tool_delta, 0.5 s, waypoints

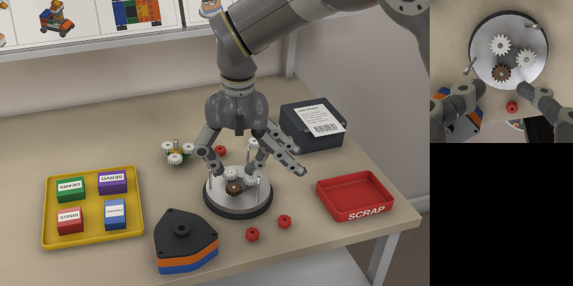R 40 612 715, 0 100 0, 100 0 5, 39, tips 0 -32 176, 30 124 158, 0 30 178, -30 122 160. Base. Camera 1514, 0 61 79, 100 0 0

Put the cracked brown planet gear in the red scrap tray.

R499501549500500500501t500500500i500501499m500500500r500503497 B501500500
